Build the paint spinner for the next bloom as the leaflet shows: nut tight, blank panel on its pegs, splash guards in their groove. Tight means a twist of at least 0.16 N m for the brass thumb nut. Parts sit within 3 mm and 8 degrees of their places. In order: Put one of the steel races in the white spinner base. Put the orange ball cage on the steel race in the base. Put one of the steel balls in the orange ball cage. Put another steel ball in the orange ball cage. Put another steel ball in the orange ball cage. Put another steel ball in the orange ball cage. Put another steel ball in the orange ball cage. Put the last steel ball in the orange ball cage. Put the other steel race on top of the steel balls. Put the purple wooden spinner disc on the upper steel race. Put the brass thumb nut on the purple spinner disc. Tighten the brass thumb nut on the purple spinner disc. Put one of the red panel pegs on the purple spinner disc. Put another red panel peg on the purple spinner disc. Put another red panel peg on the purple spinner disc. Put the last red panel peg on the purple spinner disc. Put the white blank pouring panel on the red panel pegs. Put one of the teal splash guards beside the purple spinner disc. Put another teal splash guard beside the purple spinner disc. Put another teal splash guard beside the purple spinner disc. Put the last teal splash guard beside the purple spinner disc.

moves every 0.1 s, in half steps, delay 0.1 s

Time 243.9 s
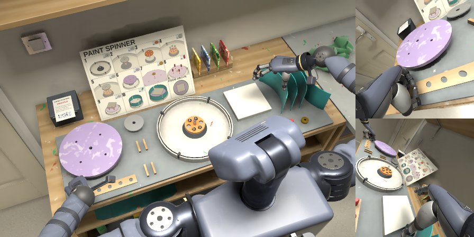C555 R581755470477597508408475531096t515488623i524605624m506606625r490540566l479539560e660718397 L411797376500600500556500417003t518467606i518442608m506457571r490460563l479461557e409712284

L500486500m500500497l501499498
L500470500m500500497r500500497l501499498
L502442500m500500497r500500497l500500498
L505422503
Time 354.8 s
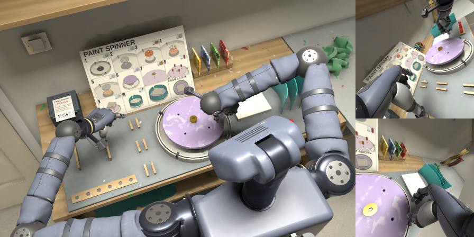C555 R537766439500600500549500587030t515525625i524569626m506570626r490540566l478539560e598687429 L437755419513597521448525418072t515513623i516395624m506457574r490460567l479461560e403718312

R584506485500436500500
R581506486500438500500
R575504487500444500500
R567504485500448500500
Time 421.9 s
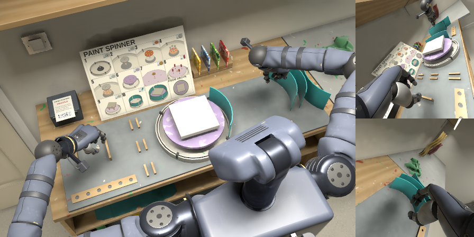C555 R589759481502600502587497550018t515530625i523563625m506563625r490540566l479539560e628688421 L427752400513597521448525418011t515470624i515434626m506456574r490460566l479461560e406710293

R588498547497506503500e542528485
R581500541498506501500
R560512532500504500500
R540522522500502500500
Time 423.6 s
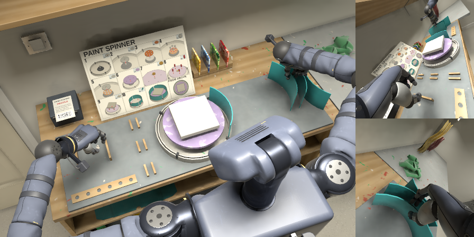C555 R609771492501600500589500546018t515530625i523563625m506563625r490540566l479539560e635699420 L427752400513597521448525418011t515470624i515434626m506456574r490460566l479461560e406710293

R500504500e504512499
hold
hold
hold
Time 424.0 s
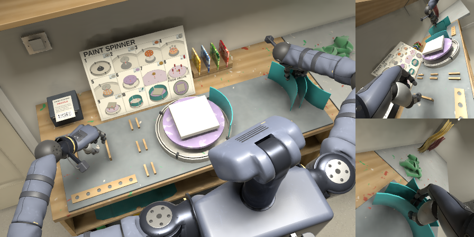C555 R609772492501600500589500546018t515530625i523563625m506563625r490540566l479539560e635700420 L427752400513597521448525418011t515470624i515434626m506456574r490460566l479461560e406710293

Rt500507500i498497500m498496500
Rt502514497i498492498m498492497
Rt502515496
Rt503516495i499492497m500492496
Rt502514495i499492497m500493496
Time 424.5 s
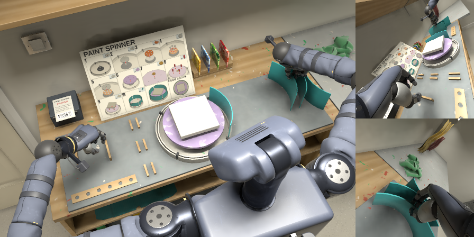C555 R609772492501600500589500546001t516541623i522557624m504557623r490540566l479539560e635700420 L427752400513597521448525418011t515470624i515434626m506456574r490460566l479461560e406710293

Rt502515494m500493496
Rt502517492
Rt502518491
hold
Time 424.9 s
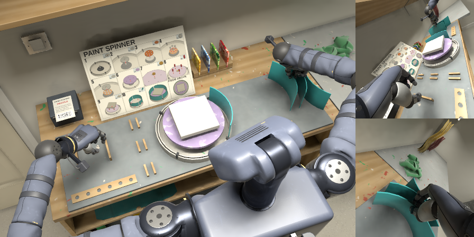C555 R609772492501600500589500546000t517544622i521557624m504554622r490540566l479539560e635700420 L427752400513597521448525418011t515470624i515434626m506456574r490460566l479461560e406710293

Rt501518491
hold
hold
R500486500
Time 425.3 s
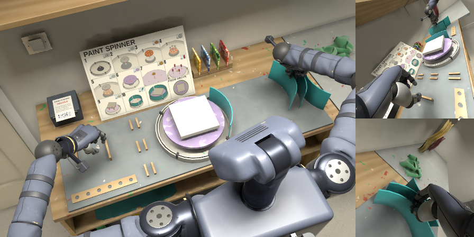C555 R609772492501600500589500546000t517545622i521558624m504555622r490540566l479539560e635700420 L427752400513597521448525418011t515470624i515434626m506456574r490460566l479461560e406710293

R500472500
R500446498
R500422498
R498402500
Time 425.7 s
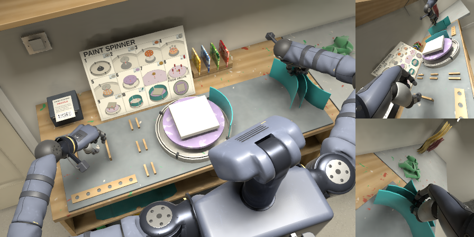C555 R609766492501600500589500546000t517545622i521558624m504555622r490540566l479539560e636698419 L427752400513597521448525418011t515470624i515434626m506456574r490460566l479461560e406710293

R494396499e498460491
R482406498e489460495
R462424495500498500500e479466503
R434454493e464476514
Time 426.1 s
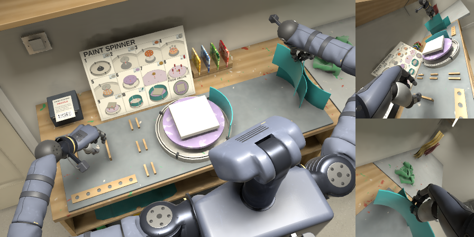C555 R607744491500600500589500546000t517545622i521558624m504554622r490540566l479539560e635689417 L427752400513597521448525418011t515470624i515434626m506456574r490460566l479461560e406710293

R414480492500494500500e452482522
R403496492500484500500e454488520
R402498490500472500500e461492518
R398500487500460500500e468494513
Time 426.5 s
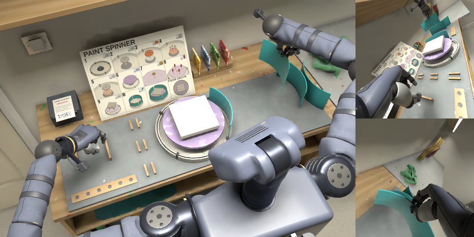C555 R588739490500600501584499554000t517545622i521558624m504554622r490540566l479539560e626686421 L427752400513597521448525418011t515470624i515434626m506456574r490460566l479461560e406710293

R396502486501452502500e471494512
R394502488501448502500e471494510
R392500487502446500500e467496511
R392500487502446500500e464500512
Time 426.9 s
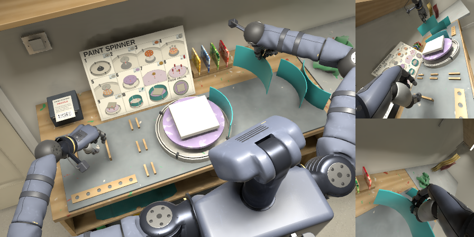C555 R566740487500600501560499580000t517545622i521558624m504554622r490540566l479539560e619685424 L427752400513597521448525418011t515470624i515434626m506456574r490460566l479461560e406710293

R392500487501446502500e465498510
R394500488501446504500e462500512
R392500487501446502500e460504511
R392500489501448502500e456506512
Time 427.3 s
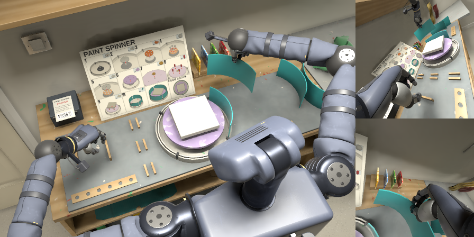C555 R545740484499600502529499596000t517545622i521558624m504554622r490540566l479539560e613685426 L427752400513597521448525418011t515470624i515434626m506456574r490460566l479461560e406710293

R394500490501448502500e454508512
R398500489501448504500e457510510
R402500490501450504500e455514510
R412500492501456502500e455512508
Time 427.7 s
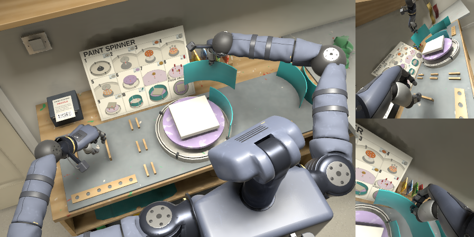C555 R520740481497600501486498599000t517545622i521558624m504554622r490540566l479539560e600687429 L427753400513597521448525418011t515470624i515434626m506456574r490460566l479461560e406710293

R420500492500462502500
R432500492500466502500
R444500495500472502500
R456500496501478502500
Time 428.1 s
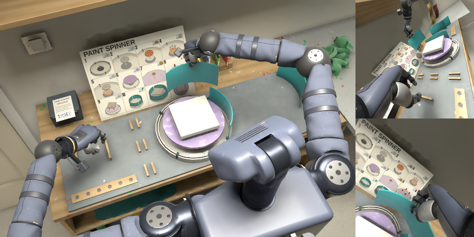C555 R504740480496600500461498592000t517545622i521558624m504554622r490540566l479539560e593689430 L427752400513597521448525418011t515470624i515434626m506456574r490460566l479461560e406710293

R466500496501482502500
R478500497500488502500
R486498499500492502500
hold
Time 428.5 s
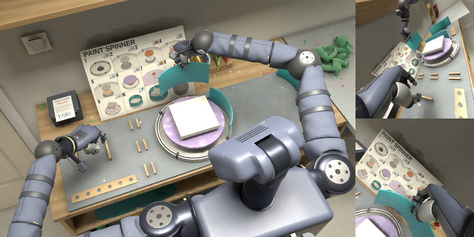C555 R497740479495600500449498586000t517545622i521558624m504554622r490540566l479539560e588692430 L427752400513597521448525418011t515470624i515434626m506456574r490460566l479461560e406710293

hold
hold
hold
R500510498504502501500
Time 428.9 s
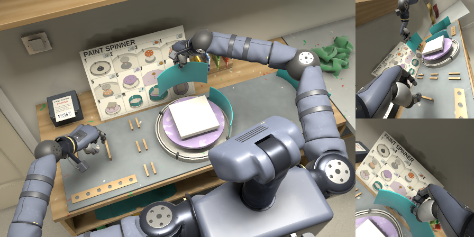C555 R496740479495600500447497585000t517545622i521558624m504554622r490540566l479539560e588692430 L427752400513597521448525418011t515470624i515434626m506456574r490460566l479461560e406710293

R501522496505502503500
R501546496505500503500e507512504
R502564499504500501500
R500568498502500500500
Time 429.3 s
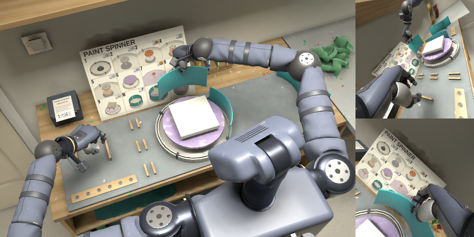C555 R496749478493600503448494585000t517545622i521558624m504554622r490540566l479539560e589695431 L427752400513597521448525418011t515470624i515434626m506456574r490460566l479461560e406710293

R500562498
R500544498
R500528500
R500512500
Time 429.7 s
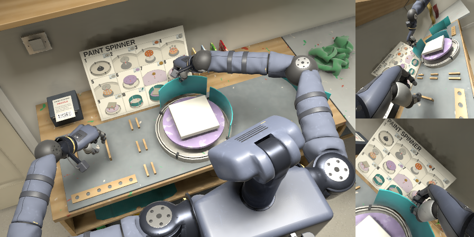C555 R496759478493600504448493585000t517545622i521558624m504554622r490540566l479539560e589699432 L427752400513597521448525418011t515470624i515434626m506456574r490460566l479461560e406710293

R500506498
R500502500
R502502500
hold
